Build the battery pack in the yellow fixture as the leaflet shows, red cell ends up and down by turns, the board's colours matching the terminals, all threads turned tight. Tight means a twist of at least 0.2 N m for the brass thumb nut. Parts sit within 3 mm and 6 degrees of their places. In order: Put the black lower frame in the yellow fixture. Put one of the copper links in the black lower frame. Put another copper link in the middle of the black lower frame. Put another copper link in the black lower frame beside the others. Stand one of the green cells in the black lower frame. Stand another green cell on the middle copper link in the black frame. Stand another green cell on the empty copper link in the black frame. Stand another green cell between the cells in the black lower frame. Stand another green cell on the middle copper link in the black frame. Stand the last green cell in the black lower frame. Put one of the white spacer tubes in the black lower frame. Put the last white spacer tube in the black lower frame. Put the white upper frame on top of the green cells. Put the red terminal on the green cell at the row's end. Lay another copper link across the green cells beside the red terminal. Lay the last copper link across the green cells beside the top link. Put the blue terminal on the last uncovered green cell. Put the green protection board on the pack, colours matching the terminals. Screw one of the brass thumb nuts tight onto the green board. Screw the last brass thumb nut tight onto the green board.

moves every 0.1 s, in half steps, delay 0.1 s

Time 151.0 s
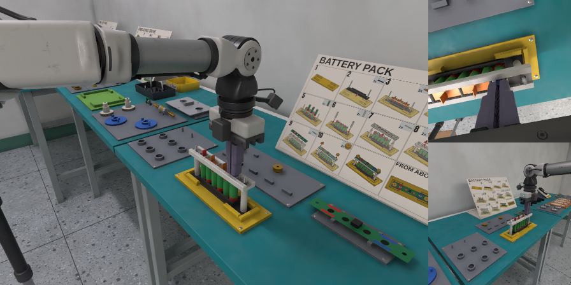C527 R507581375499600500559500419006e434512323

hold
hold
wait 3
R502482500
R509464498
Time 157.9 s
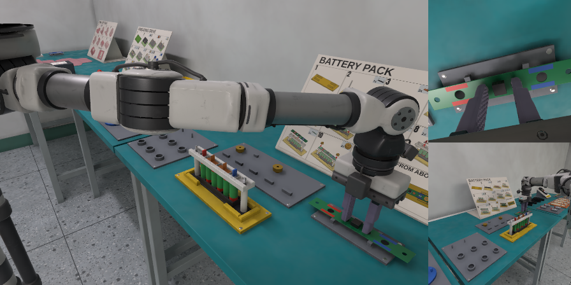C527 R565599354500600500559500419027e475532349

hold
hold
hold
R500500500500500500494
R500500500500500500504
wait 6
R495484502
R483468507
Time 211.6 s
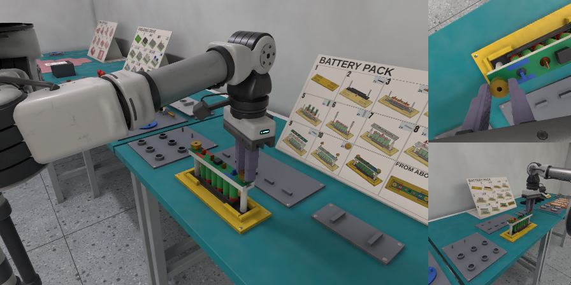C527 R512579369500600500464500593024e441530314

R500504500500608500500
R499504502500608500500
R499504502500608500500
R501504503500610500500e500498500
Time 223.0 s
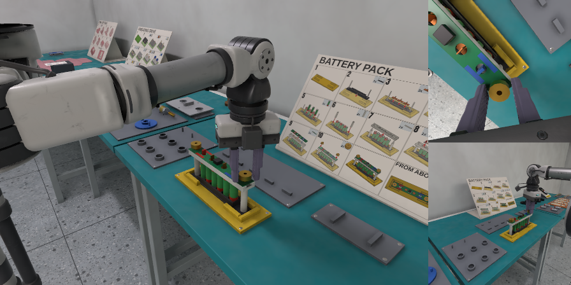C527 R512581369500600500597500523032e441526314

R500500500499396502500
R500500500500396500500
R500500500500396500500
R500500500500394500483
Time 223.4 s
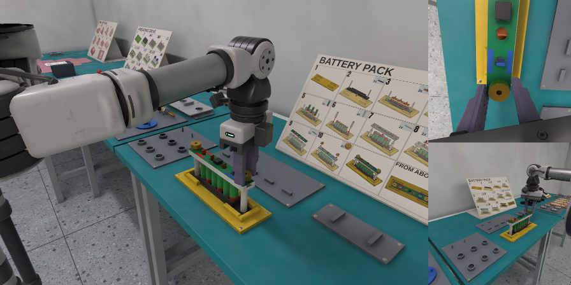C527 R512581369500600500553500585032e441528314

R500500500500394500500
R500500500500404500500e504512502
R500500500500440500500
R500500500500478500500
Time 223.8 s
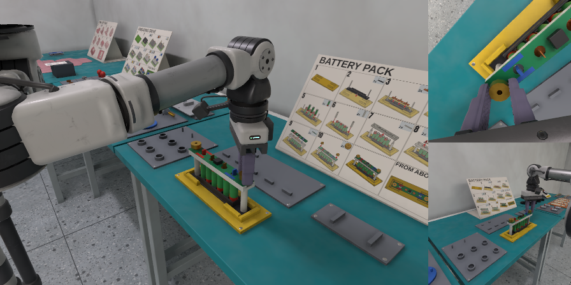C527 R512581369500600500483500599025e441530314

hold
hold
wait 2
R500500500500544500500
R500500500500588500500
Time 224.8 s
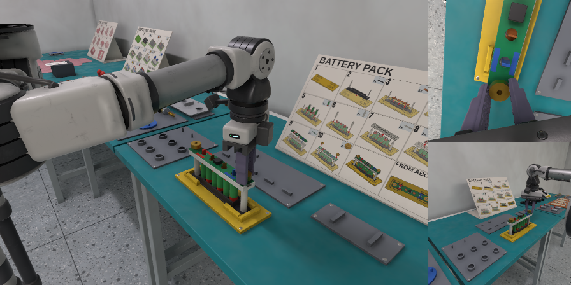C527 R512581369500600500556500583025e441529314

R500500500500604500500
R502500501500604500500
R502500501500604500500
R500500500501604498500
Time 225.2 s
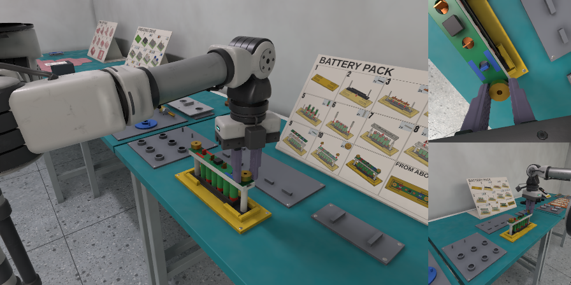C527 R512581369499600499598501520025e441527314

R500500500501604498500
R502500501501606498500
R502500501501606498500e499492502
R502500501501604498500
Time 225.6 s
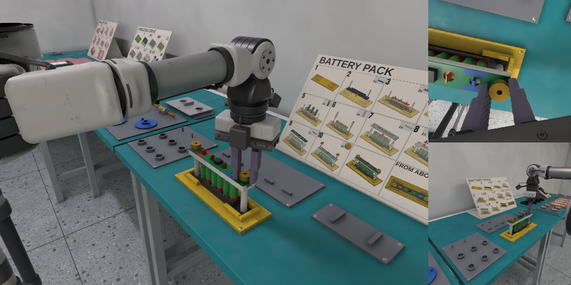C527 R512581369499600500583500444025e441524314

R502500501501604498500
R502500501501604498500
R502500501501604498500e496492498
R502500501500604500500
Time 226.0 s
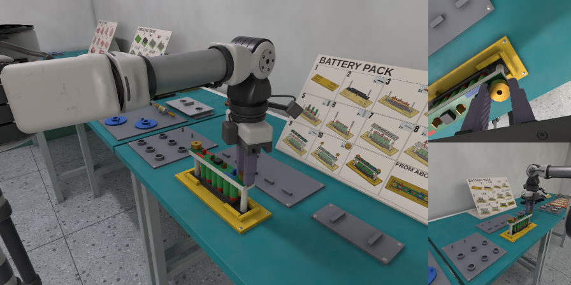C527 R512581369500600500520500402025e440521314

R502500501500604500500
R500500500501604498500
R500500500501604498500
R502500501501604498500
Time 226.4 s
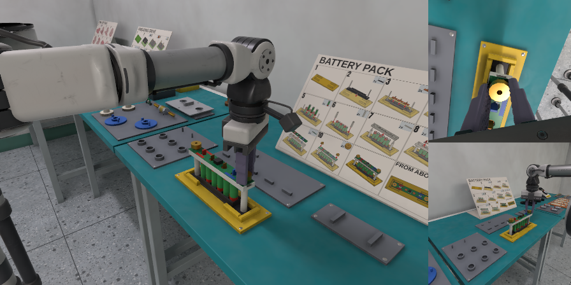C527 R512581369500600500445500417025e440518315

R502500501500604500500
R502500501500604500500e500486504
R502500501501604498500
R502502501501604498510
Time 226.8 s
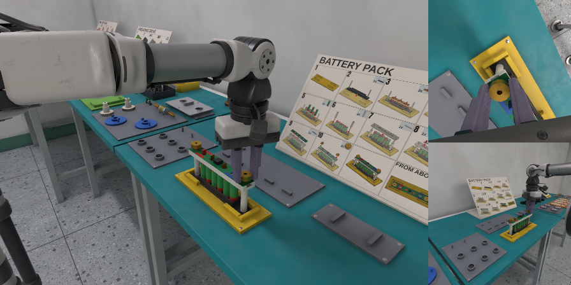C527 R512581369499600499402499480025e440514316

R502502501501604498507
R502500501500598500500
R500500500500562500500
R498500499500518500500
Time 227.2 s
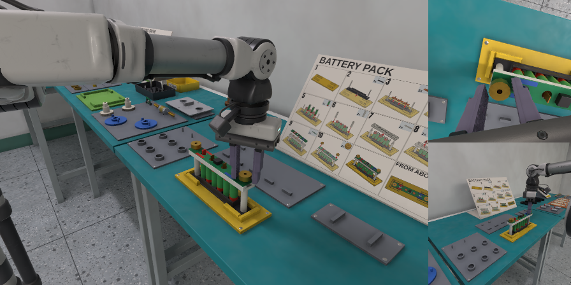C527 R513581369499600500413500550032e440509317

R498500499500462500500
R500500500500418500500e502524492
R500500500500400500500
R500500500500396500500
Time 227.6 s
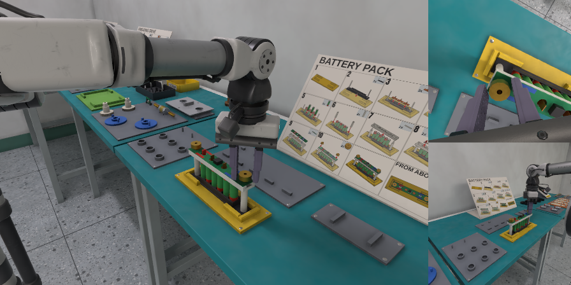C527 R512581369500600500401500516032e440511317

R500500500500396500500
R500502500500396500500
R500500500500396500500
R500500500500394500500
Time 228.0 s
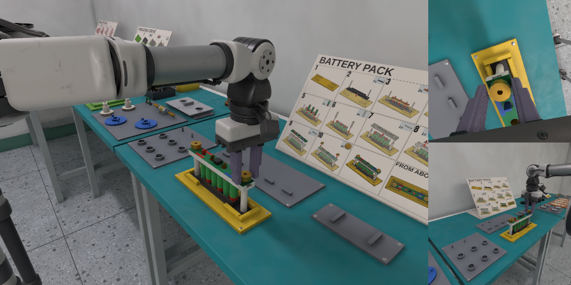C527 R512581369500600500419499442032e440516315

R500500500500394500500
R500500500500396500500
R500500500500396500500
R500500500500396500500
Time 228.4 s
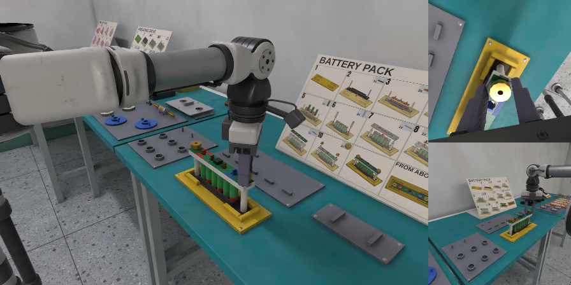C527 R512581369500600500484500401032e440519315

R501500498500396500500e500524496
R500500500500396500500
R500500500500396500500
R500500500500396500500
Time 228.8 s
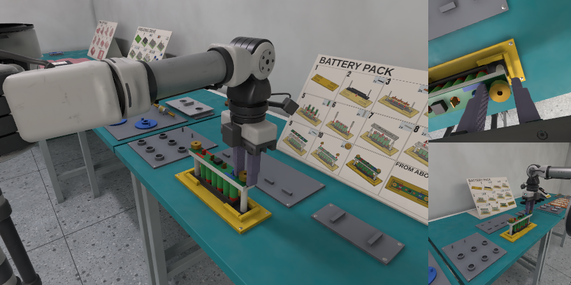C527 R512581369500600500559500419032e440523314

R500500500500396500500
R500500500500396500500
R500500500500396500500
R500500500500396500500
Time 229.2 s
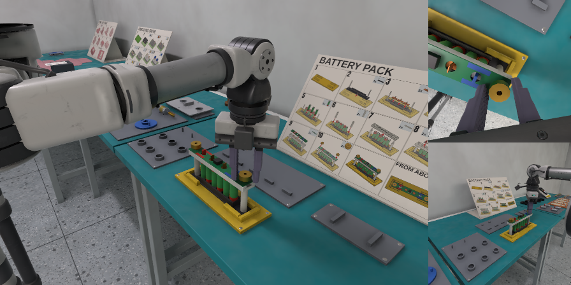C527 R512581369500600500599500484032e440526314

R500500500500396500500
R500500500499394502500
R500500500497394501500
R500500500500396500500
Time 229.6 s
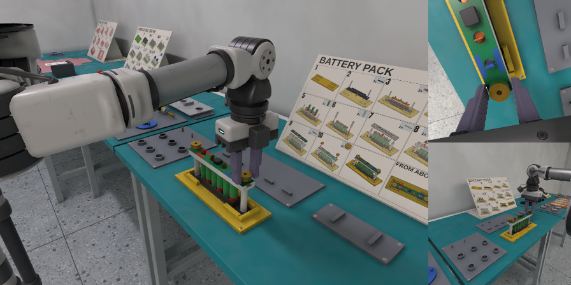C527 R512581369499600500581501559032e441528314

R500500500500396500500
R500500500500396500483
R500500500500396500500
R500500500500402500500
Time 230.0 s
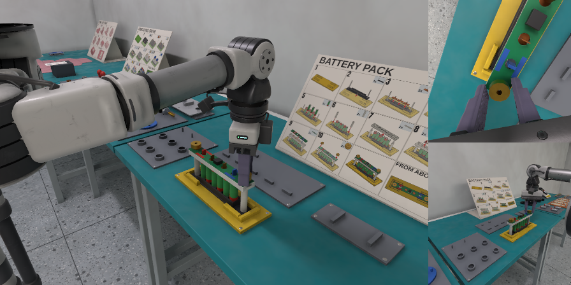C527 R512581369500600500516500599032e441529314

R500500500500440500500
R500500500500478500500
hold
hold
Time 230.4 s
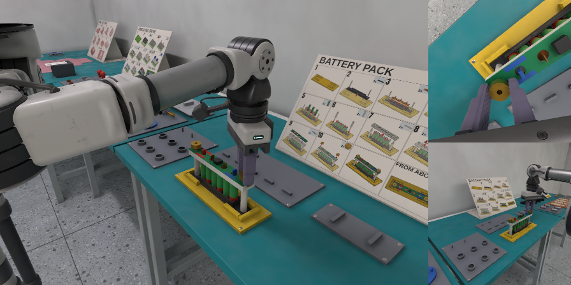C527 R512581369500600500479500598025e441530314

hold
hold
R500500500499544502500
R500500500500588500500e500500500
R500500500500604500500
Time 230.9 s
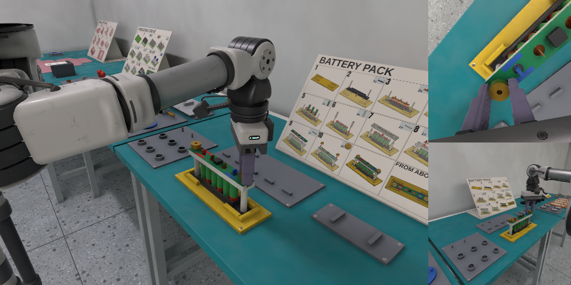C527 R512581369499600500501500600024e441530314

R500500500500604500500
R500500500500604500500
R500500500500604500500
R502500501500604500500
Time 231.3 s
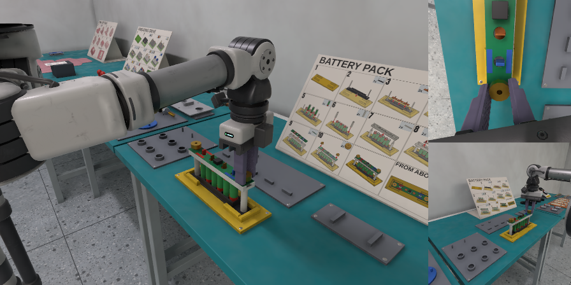C527 R512581369500600500571500570024e441529314

R502500501500604500500
R502500501501604498500
R500500500501604498500
R500500500501604498500e496498498
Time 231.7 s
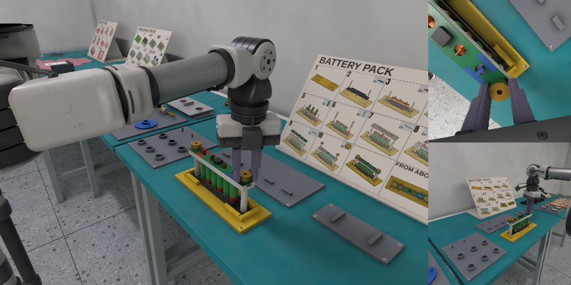C527 R512581369499600500600501500024e441526314

R502500501501604498500
R502500501500604500500
R502500501500604500500
R500502500498604499500
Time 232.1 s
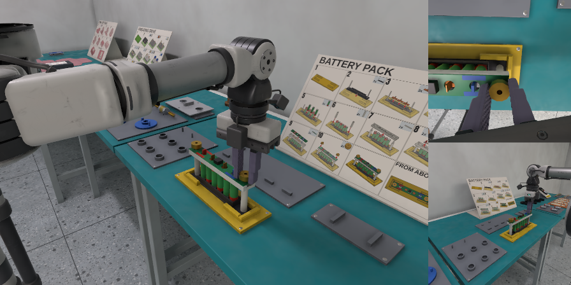C527 R513581369499600500571501429024e441525314

R500502500498604499500
R500500500500604500500
R500500500501606498500
R500500500501606498500e497490501
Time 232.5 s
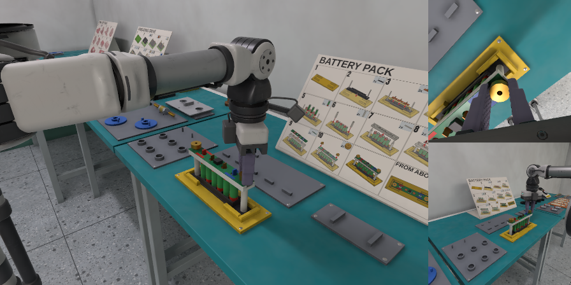C527 R512581369500600500500500400024e440521314

R500500500500604500500
R501500503500604500500
R499502502500604500500
R499502502501604498500
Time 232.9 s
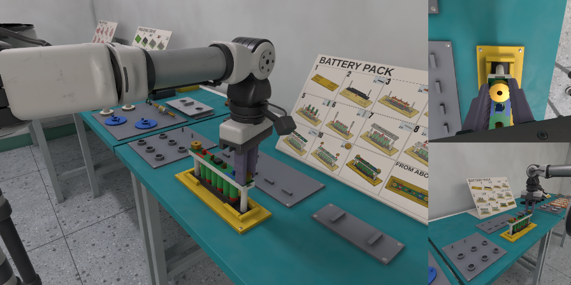C527 R512581368500600499429499429024e440518315

R501502503501604498500
R501502503500604500500e502484505
R501502503500604500510
R501502503501604498509
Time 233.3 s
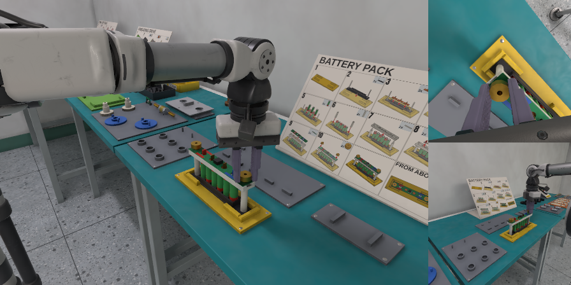C527 R512581368499600499400499500024e440513316

R501502503501596498500
R501502503501562498500
R502500501500518500500
R500498500500462500500e502514496
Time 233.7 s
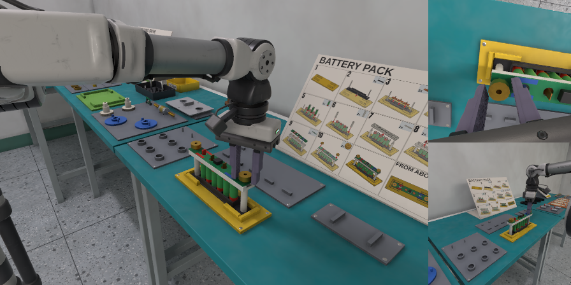C527 R513581369500600499415500553033e440509317

R500500500500418500500
R500502500500400500500
R500500500500396500500
R501498498500396500500
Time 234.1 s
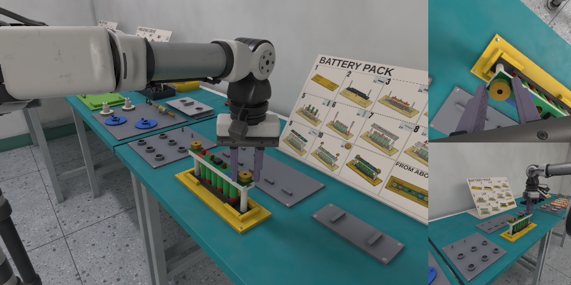C527 R513581369500600499400500497033e440513316

R498500499500396500500
R500500500500396500500
R500500500500394500500
R500500500500394500500
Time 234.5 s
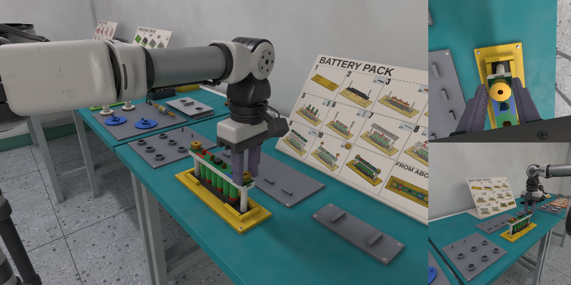C527 R513581369500600500432500427033e440517315

R500500500500396500500e504522497
R500500500500396500500
R500502500500396500500
R500500500500396500500
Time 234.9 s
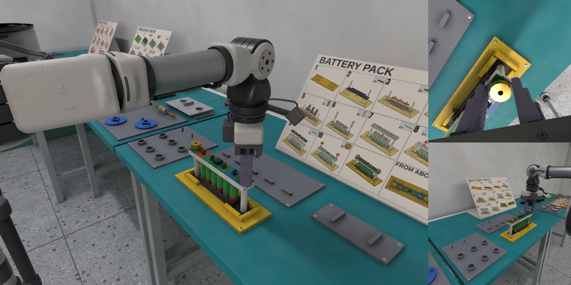C527 R512581369500600500504500400033e440521314

R500500500500396500500
R500500500500396500500
R501500498500396500500
R501500498500396500500
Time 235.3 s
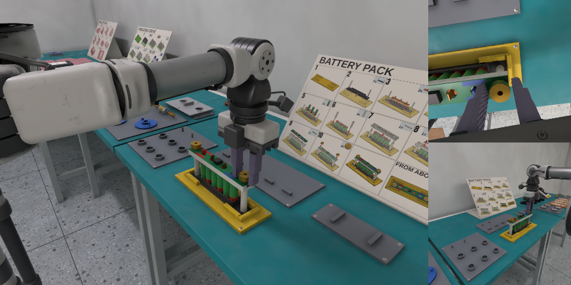C527 R512581369500600500573500432033e440524314

R500500500500396500500
R499500502498396499500
R500500500498396499500
R500500500499394502500
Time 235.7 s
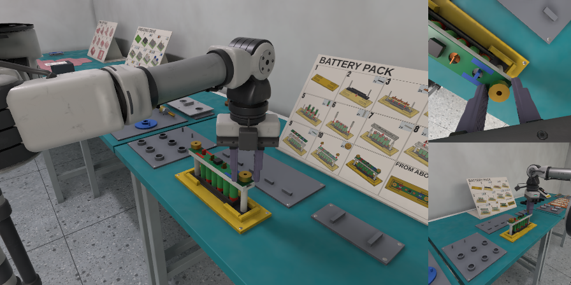C527 R512581369500600500600500503033e441526314

R500500500499394502500
R500500500500396500500
R500500500500396500500
R500500500500396500500
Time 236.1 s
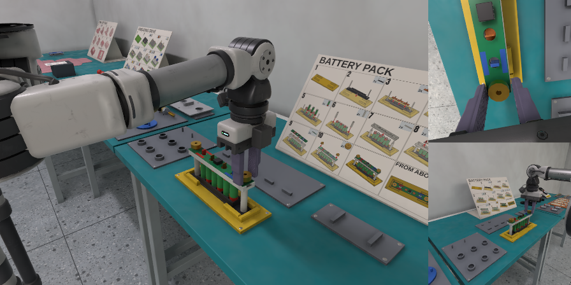C527 R513581369500600500568500573033e441528314

R500500500500396500482e504514502
R500500500499396502500
R500500500499402502500
R500500500500440500500
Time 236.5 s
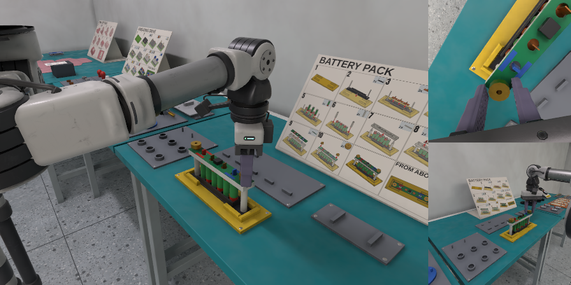C527 R513581369499600500497500600026e441531314

R500500500500478500500
hold
hold
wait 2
R500500500500544500500
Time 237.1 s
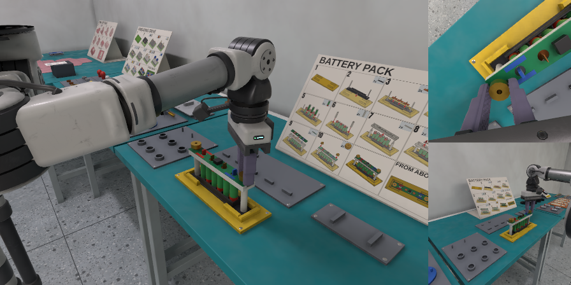C527 R513581369500600500479500598025e441531314

R500500500500588500500
R500500500500604500500
R500500500501604498500
R500500500501604498500e500498500
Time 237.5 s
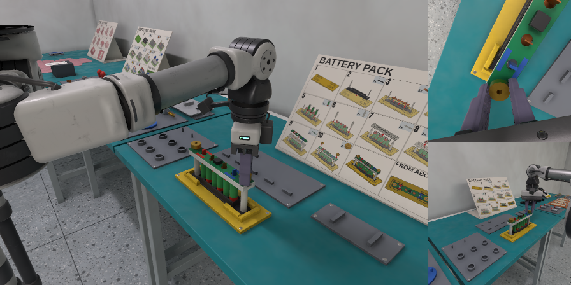C527 R513581369499600500530501595025e441529314

R499500502500604500500
R499500502500604500500
R499500502501604498500
R501500503501604498500
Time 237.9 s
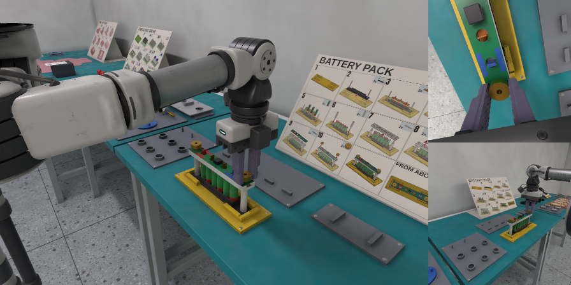C527 R512581368499600500589501546025e441528314

R501500503500604500500
R501500503499604497500
R501502503499604497500e496496498
R502502501501604498500
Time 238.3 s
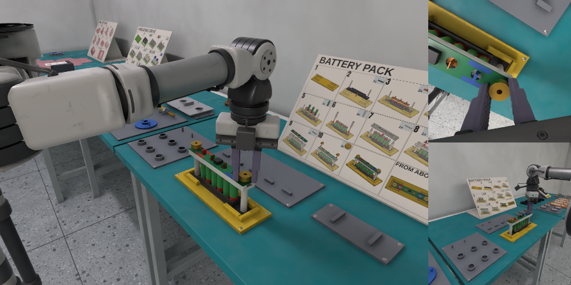C527 R512581368499600500596501470025e441525314

R502502501501604498500
R502502501501604498500
R502502501501604498500
R502502501500604500500
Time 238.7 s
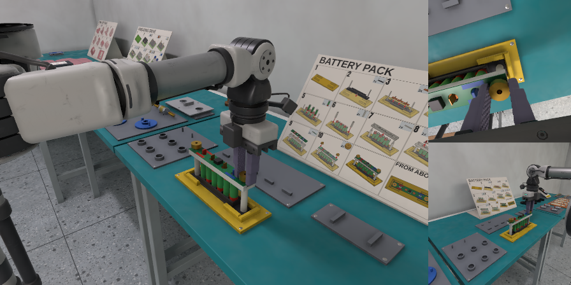C527 R512581369500600500547500412025e440523314

R502502501500604500500
R502502501501604498500
R500502500501604498500e497490501
R500502500501604498500
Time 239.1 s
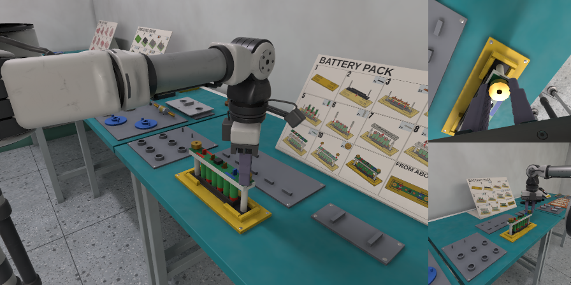C527 R512581369500600499471499404025e440520315

R502502501501604498500
R502502501502604501500
R502502501502604501500
R500502500500606500500e500484504
